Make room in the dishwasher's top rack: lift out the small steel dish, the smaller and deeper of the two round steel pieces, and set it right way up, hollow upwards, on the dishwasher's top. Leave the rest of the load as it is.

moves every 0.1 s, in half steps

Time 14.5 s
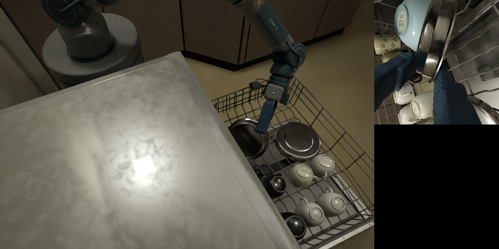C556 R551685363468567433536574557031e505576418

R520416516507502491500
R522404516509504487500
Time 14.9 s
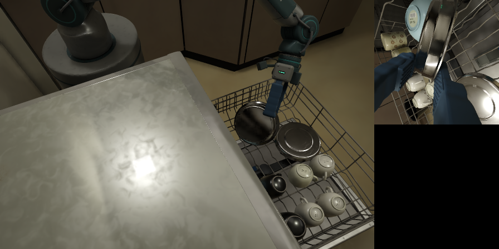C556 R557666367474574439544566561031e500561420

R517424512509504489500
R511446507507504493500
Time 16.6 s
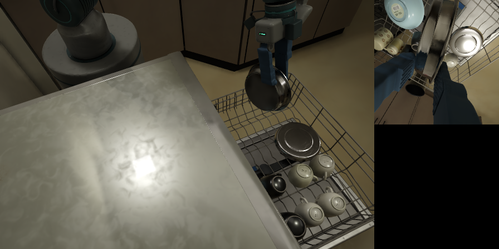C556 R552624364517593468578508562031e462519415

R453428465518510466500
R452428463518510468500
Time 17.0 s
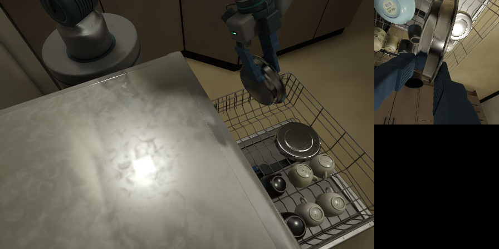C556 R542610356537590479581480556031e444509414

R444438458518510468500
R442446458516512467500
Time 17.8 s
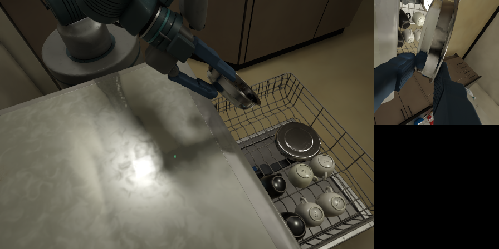C556 R515595336574566491565431532031e423504412

R409510444516510467500
R407514444516510467500
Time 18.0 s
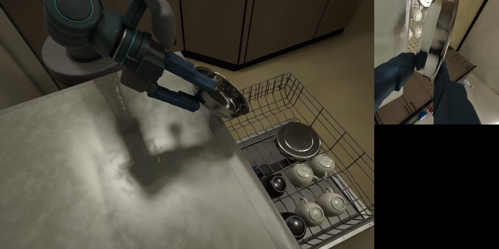C556 R505596330582557492557422525031e420505407

R407516444516510467500
R407518444518510468500
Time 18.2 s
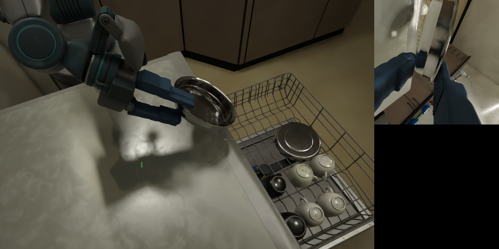C556 R495598324588548492548414519031e418507400

R407518444517510470500
R411520446515510471500
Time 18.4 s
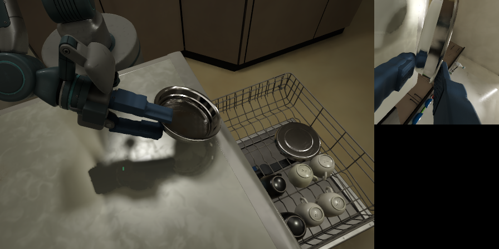C556 R486600317592538492539408511031e415510392

R421522453513508473500
R443526468510506481500
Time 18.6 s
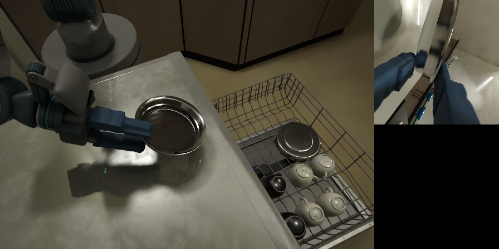C556 R477602312595529491529405505031e411514384

R466530482505504490500
R485530494
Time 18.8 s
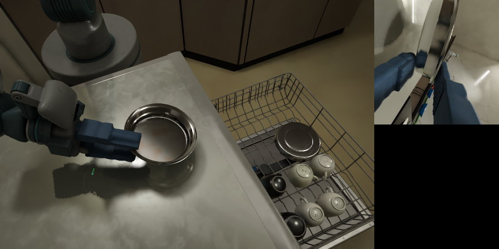C556 R473606310596525490525403503031e409517379

R492528499
R496526500500500500500
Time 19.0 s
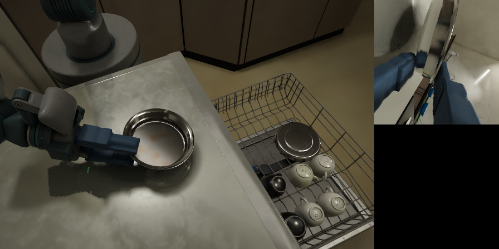C556 R472609309596525490525403502031e409519376

R496522502
R498512502
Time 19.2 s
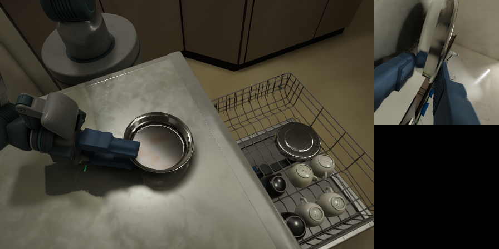C556 R471612309596525490525403502031e408521374

R500502502
hold
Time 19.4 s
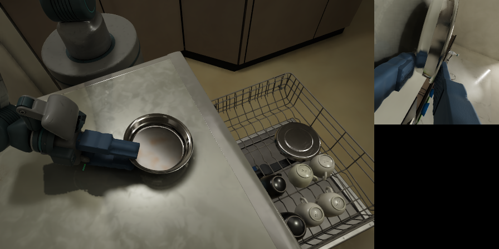C556 R471612309596525490525403502031e408521374

hold
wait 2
R504498504
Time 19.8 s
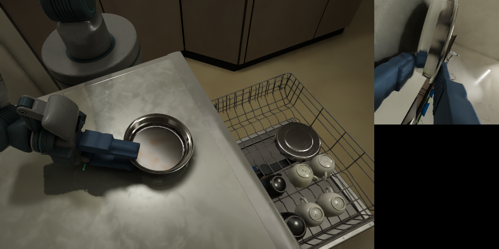C556 R471612309596525490525403502031e408521374

hold
hold
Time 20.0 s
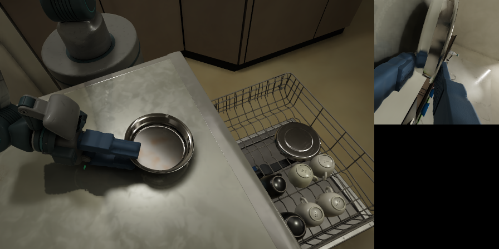C556 R471612309596525490525403502031e409521374

hold
R502498502500500500510
R502498502500500500506
hold
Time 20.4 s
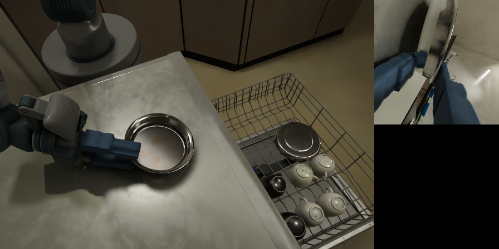C556 R471612309596525490525403502031e409521374

R500498502
R500496502500500500507
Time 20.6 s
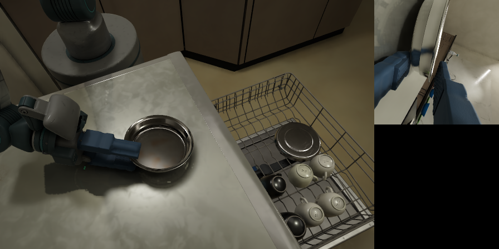C556 R471612309596525490525403502038e409521374

R502494502501500506500
R506492503501500512513
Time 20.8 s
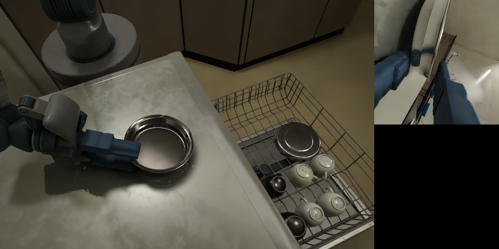C556 R471612309596526490526404502038e409520375

R508490503502500520500
R506498503503500526510
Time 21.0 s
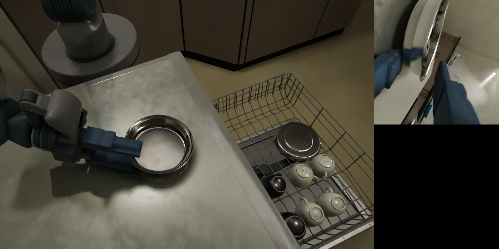C556 R473611309594532490532405502049e410518378

R504500500505500531500
R504504500504500535509
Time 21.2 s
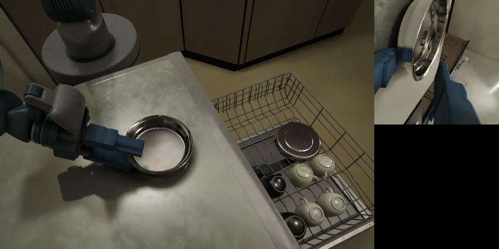C556 R473611309590542491542409500055e411516381

R504504500504500535500
R504508500502500536509
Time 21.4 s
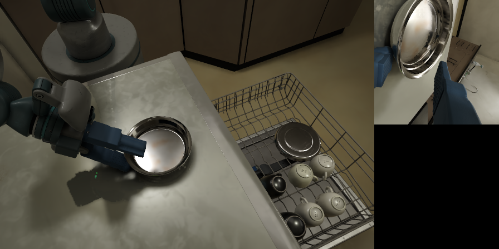C556 R474611309585553491553415499062e413514385

R504506498502500534500
R502506500502500534508
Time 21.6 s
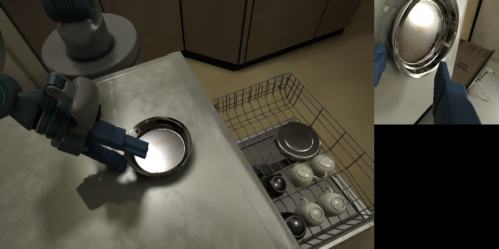C556 R474612308577563492563422498069e414512388

R498500500503500530500
R492494499501500526508
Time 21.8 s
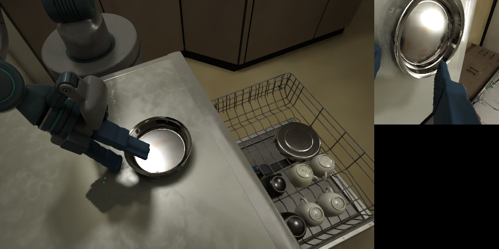C556 R474612308570571493571430497075e416511390

R486480499502500518500
R478464498501500512505
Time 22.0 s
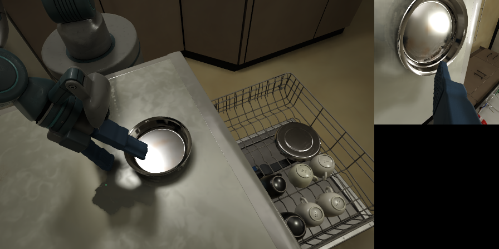C556 R473611308564576493576435497082e416511391

R472448499
R472436499500500502503
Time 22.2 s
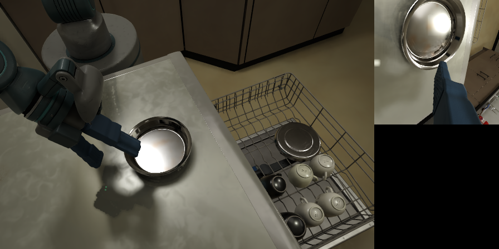C556 R470606307562578493578437497087e415509394

R474434501
R478436500
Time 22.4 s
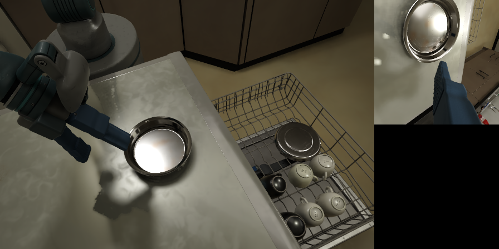C556 R467599307562578493578438496090e414508397

R482450500
R488464501
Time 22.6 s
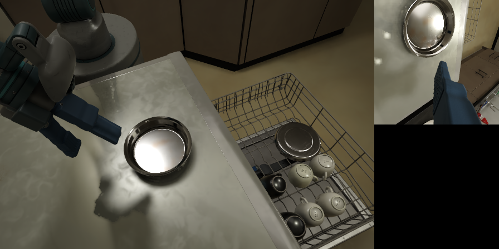C556 R465593307562578493578438496090e413507399

R494482503
hold
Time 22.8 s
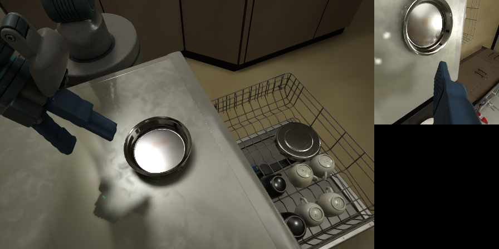C556 R464591307562578493578438496090e413507400

hold
hold
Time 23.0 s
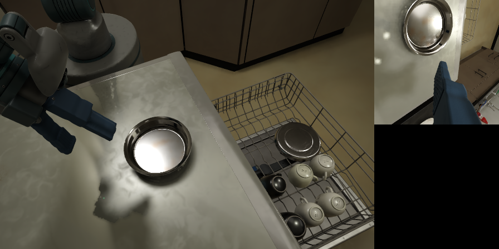C556 R464591307562578493578438496090e413507400

hold
hold
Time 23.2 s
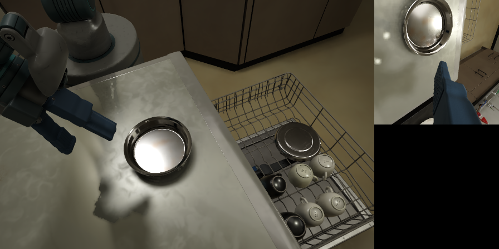C556 R464591307562578493578438496090e413507400

hold
hold
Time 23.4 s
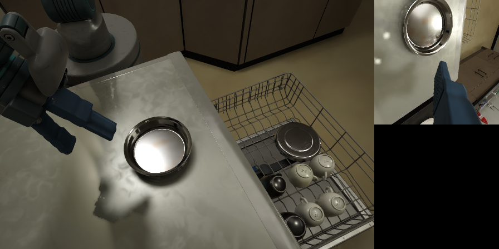C556 R464591307562578493578438496090e413507400

hold
hold
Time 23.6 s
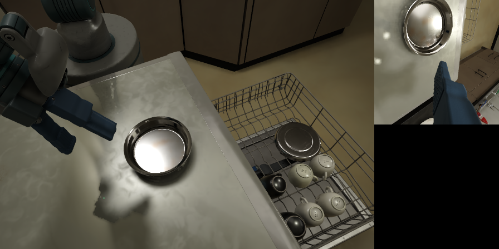C556 R464591307562578493578438496090e413507400

done
